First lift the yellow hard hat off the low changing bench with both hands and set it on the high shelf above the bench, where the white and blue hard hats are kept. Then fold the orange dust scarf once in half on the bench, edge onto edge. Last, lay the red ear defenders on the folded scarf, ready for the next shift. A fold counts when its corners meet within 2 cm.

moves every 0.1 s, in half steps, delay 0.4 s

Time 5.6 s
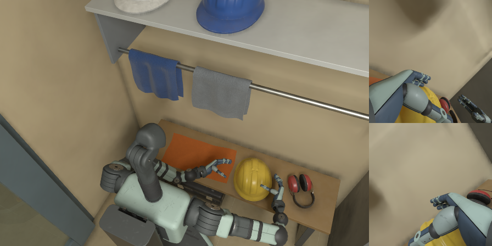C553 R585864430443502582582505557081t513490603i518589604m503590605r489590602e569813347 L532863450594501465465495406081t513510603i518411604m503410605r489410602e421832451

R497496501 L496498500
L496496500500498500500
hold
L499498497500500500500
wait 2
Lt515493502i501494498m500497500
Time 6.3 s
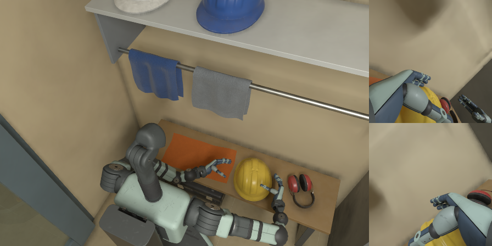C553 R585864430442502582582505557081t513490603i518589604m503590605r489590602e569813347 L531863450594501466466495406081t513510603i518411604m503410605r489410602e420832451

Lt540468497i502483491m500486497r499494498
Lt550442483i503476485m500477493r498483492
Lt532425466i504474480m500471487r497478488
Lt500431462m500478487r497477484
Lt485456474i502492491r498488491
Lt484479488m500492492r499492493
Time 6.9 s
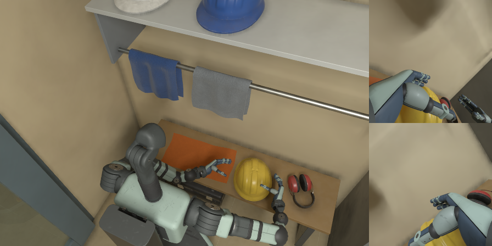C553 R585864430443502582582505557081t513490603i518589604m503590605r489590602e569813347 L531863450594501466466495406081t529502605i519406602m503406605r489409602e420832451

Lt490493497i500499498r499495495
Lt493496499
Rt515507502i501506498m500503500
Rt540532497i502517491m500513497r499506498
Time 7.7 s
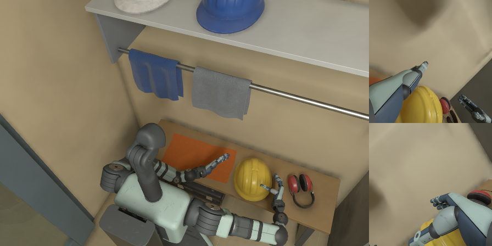C553 R585864430442502582582505557081t516491604i518590604m503590605r489590602e569813347 L531863450594501466466495406025t547413563i522380581m503372586r485378582e420832451

Rt484521488m501508493r499508492 Lt500500499
Rt490507497r499504496 Lt499500500
Rt493504499i500500499
R498504499m500500499e498510495 L497506501e501508498
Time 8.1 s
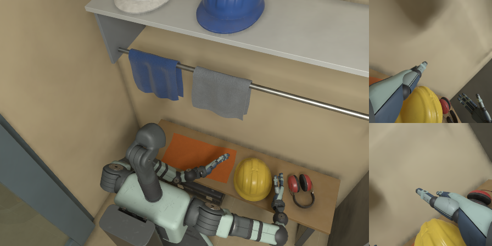C553 R585864430442502582582505557042t566565576i522618585m503621593r487612591e569813347 L531863450594501466466495406024t547413563i522380581m503372586r485378582e420832451

R498516499i500501499m500501499e498522495 L497518501e501520498
R498530499t499501499i500504495m500500499e499536497 L498532499t501500500e500534500
R498542499e498546504 L499542497e503542499
R498552499t501500499e495556507 L498552499e504548495
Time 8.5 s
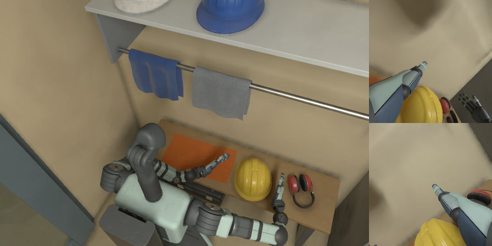C553 R585864430442502582582505557025t549586564i522617585m504629586r485622582e569813347 L531863450594501466466495406024t546413562i522380581m503372586r485378582e420832451

R498550499e495556507 L498550499e504548495
R498544499t499500500e497548503 L498544499e501546498
R498540499t499500500e500544500 L498540499e500544500
R498542499e499546502 L498544499e501544498
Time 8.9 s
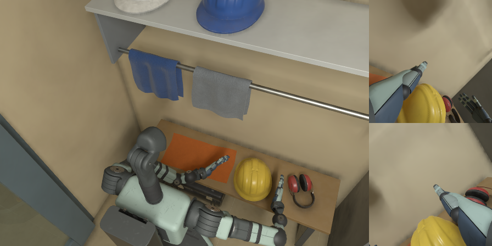C553 R585871430442502582582505557024t547587563i522618584m504629586r485622582e569820346 L531870450594501466466495406025t547413562i522380581m503372586r485378582e420838450

R498542499e499546502 L498544499e503544499
R498540499e499544502 L498542499e502542501
R498538499e500544500 L498540499e500542500
R498538499e499544502 L498540499e500542500
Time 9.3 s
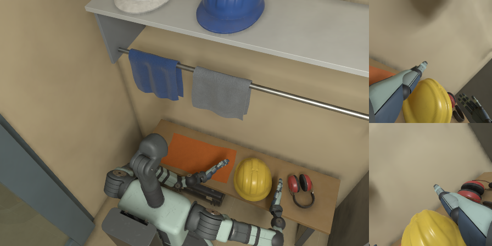C553 R585881430442502582582505557024t546587562i522618584m504629585r485622582e568830347 L531880450594501466466495406025t547413562i522380581m503372586r485378582e421848450

R498540499e499544502 L498540499e500542500
R497540501e499544502 L497540501e500542500
R497534501e503538499 L498534499e498540504
R498522499e507526494 L498522499e497532507
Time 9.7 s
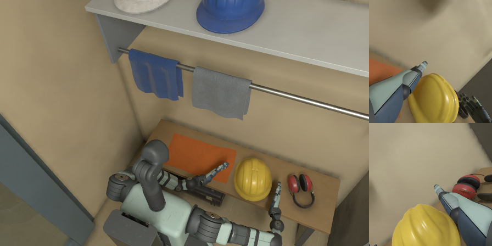C553 R585890430442502582582505557024t546587562i522618584m504629585r485622582e568839347 L531889450594501466466495406025t547413562i522380581m503372586r485378582e421857450

hold
hold
hold
hold
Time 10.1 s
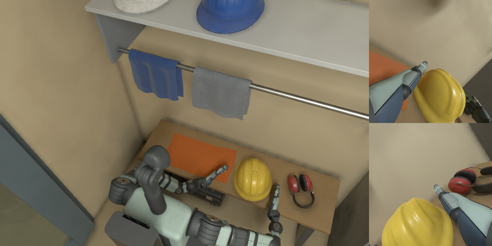C553 R585899430442502582582505557024t546587562i522619584m504629585r485622582e568848347 L531898450594501466466495406025t547413562i522380581m503372586r485378582e421865450

hold
R501506518i500500499 L512510498500498500500
R505516539501498498500 L525522498500496500500
R508528564500494500500 L541534496500494500500
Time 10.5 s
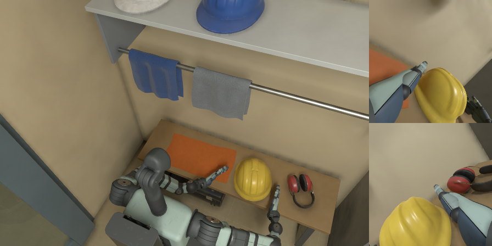C553 R585900430442502582582505557024t546587562i522619584m504629585r485622582e569849346 L531899450594501466466495406025t547413562i522380581m503372586r485378582e420867451

R508534579500494500500i501503496 L551538493500494500500
R495530578500496500500 L553530488500494500500
R479522565500496500500 L549516486
R469510548 L543506486
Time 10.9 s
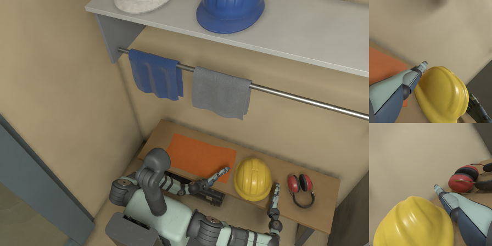C553 R586902436442502581581504558023t546587562i522617586m504629585r485622582e568852350 L535902450594501467467495406025t547413562i522380581m503372586r485378582e423869448

R464502533 L537502485
R466498523 L530500485
R463498521t502500500r500501499 L529498484r500502502
R467500516 L523496482m499503504r499504505
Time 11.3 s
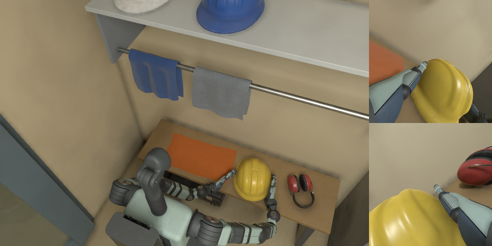C553 R584908451438502579579505562023t546587562i522618585m504629585r485622582e559864364 L546907448595501470470495405025t547413562i522380581m503372586r485378582e435873438

Rt501500501 Li500501501m498506508r499507510
Rr500498502 Li500501502m498507510r499511515
R477500512 Li500502503m498509513r498511516
R477498512t497501501r500497503 L513492479i500503504m498510514r498513517
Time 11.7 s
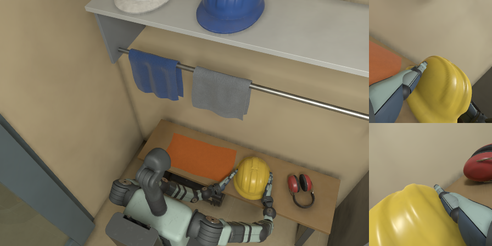C553 R580908454440502580580505560023t547587562i522618585m504629585r485624579e560862365 L550908448597502475475496403030t547413562i523377578m505364576r486370570e441873432

R478480510r500496504 L513474479i499505507m497511515r498515519
R478458510t498500501e535456480 L512452477m497512515r499516520
R477434508500498500500t499500501r501497503 L512426472i500506507m499512515r501517520
R474414504503498499500t499500500r501497503 L511406470500516494500m502513515r503517519
R470400498505498498500 L508394465503516493500i501506506m502514516r504518519e486466553
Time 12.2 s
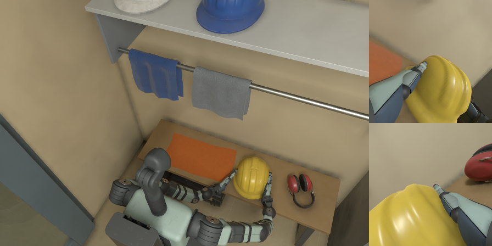C553 R580908454439502580580505560024t548587562i523618584m504629585r485623580e560862365 L551908448597503477477496403030t547413562i523376577m505363575r485370569e442873431

R467394495507498499500 L507386462506518492500i501504504m503515516r504518519e488464549
R466388492507498499500i500502497 L506380459507518490500m503515516r505518519e491460546
R466382494507496499500r501499502 L505378458508518491500i501502502m504515516r505519519e497454544
R464382493507496499500t501500500 L503378456508520491500m504516516r506519519e500452541
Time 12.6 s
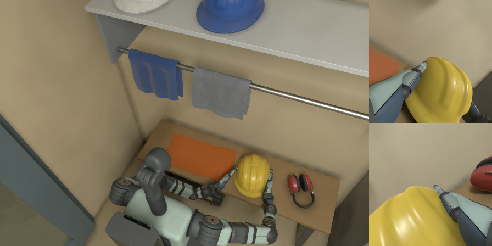C553 R580896454440503580580504560024t546587563i523618584m504629585r485621582e569849359 L550897448597503477477495403028t547413562i522379581m500366579r480373574e438869441

R464382493509498499500 L503378456508520491500i501501501m505517517r506521520e501450538
R464382493509498499500t502500500r501498503 L503378456508520491500m505518517r507521520e503450534
R462382493510496498500t501499500 L503378456508520491500i501500500m506518517r507520519e506448531
R462384493508496497500t501499500 L503380456508520491500i500499498m506519518r508521519e507446529
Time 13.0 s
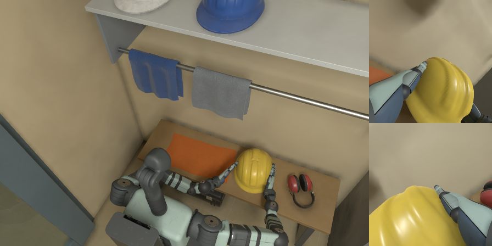C553 R579874451441501581581500559023t544588563i522618584m504629585r485620582e575834347 L548876445597502477477499403026t547413562i522381583m500368582r480375577e434862450

R462384493507498499500t498501501r501498503 L503380456511520489500i499498498m506520518r508522520e508446527
R460384492507496499500t494502501 L502378453511520489500i499498498r508523520e509442525
R460386492510496498500t495502501r500498502 L501380451511522489500r508523520e509446521
R458384487510494498500t499500500r500498503 L502380444511520489500e513446516
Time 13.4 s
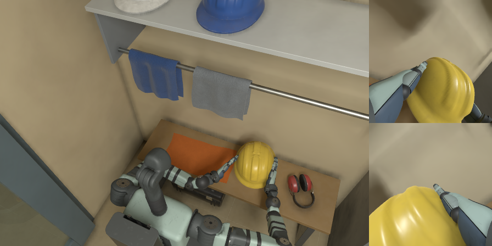C553 R577851447442499581581495558024t549587562i522618584m504629585r485622582e574823334 L546853442597501476476503403025t547413562i523382584m502369583r481376578e433853457

R458388480508494497500r499498502 L502384438513520490500m503520517r507524520e519448510
R460390470508494497500r499498503 L503388425515518491500e527448503
R461396459510492496500r499498503 L505394415515518489500m502520517e537450494
R461408449511490494500r499497503 L506406403515516489500m502521517r507524520
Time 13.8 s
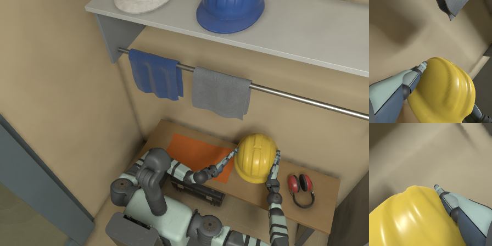C553 R575827443443496582582490556023t545588563i522618584m504629585r486623581e571818323 L544831438597500476476508403025t547413562i523380581m505370584r484376579e435843462

R460414440513488495500r499497503 L506416389518514488500r507525520
R456416434514488493500r499496505 L503424386521514487500m501521517
R452414434518490488500r499495505e467498460 L499426389526516485500
R445410444521492485500t502499501 L492426401527520483500m500520517r506525519
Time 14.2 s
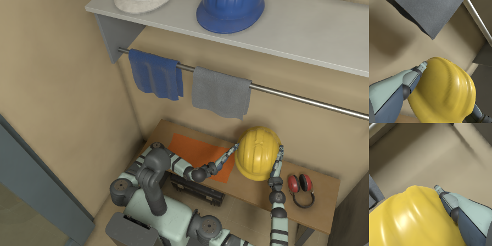C553 R574805434442493582581485556023t544588562i522618584m504629585r486624580e565816313 L543810430597499476477514404025t547413562i522380581m505370585r485376580e441832462

R441406454525496482500r498495505 L486430414531524483500
R438402463527498481500t502499501r498495505 L485432428534528482500m500520516r506526520
R436400471530500480500t502499501r499495505 L482432440536530481500m499520517r506527520
R433402478531502478500r500495504 L482434449538530481500
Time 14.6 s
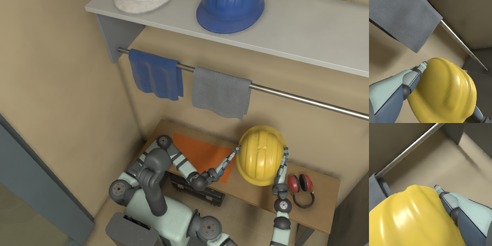C553 R572788418440489579579474556023t545588562i522618584m504629585r486624580e557816302 L542793414598495479481526405025t547413562i522380581m506371586r486377580e454803454

R432402482532504476500t501499500r501494505e519496517 L482434455538532481500
R433406485529504478500r501495503 L480430461535536480500m500521517r507528521e461540551
R431408488529504478500t499500500r501495504 L480426465533536479500m500521517e460526544
R433408489530504476500i500500499r500497502 L483424469535536478500r508528521
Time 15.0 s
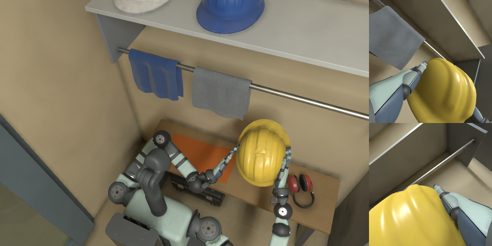C553 R567768407441481579576455546024t548587563i522619584m504629585r484623581e553818299 L538777405596488474482546413025t547413562i522380581m505371586r485377580e452787449

R439410491531506478500r499499500 L487424469540534482500m501521517r509529521
R444414494530506480500t501500500 L492432468545530486500
R445422496527506481500i500503496r499500499 L494436469542528487500m501520516r509528520
R454442502520504484500r499501498 L501452468535526493500
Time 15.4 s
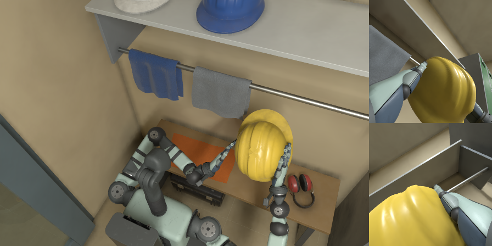C553 R561747400444472578571435528024t547587563i522619584m504629585r485619584e555818301 L534762403592483464484567427025t547413562i522380581m503371585r483377580e446789455

R462460508514502488500r500502498 L503470467529522499500
R468480515r500500501 L506490466523518503500
Rr500503498 Lm500519515r509527519
Rt498501501r501499502
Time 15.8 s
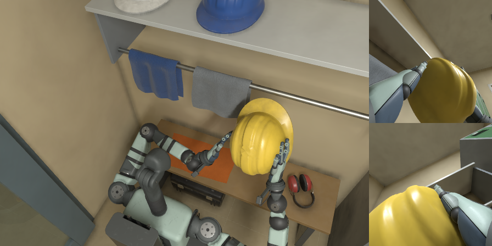C553 R555729394445463575562422507023t548587562i522617586m504629585r485619583e562816309 L530746403585478452490582444024t547413562i522380581m504372587r484378582e438785458

Rr501500500 Lm499518515
Rt497501501r501499502
R475500522t496501501 L507504462m499517514
R475494522e508484512 L507498462m499517514e500482496
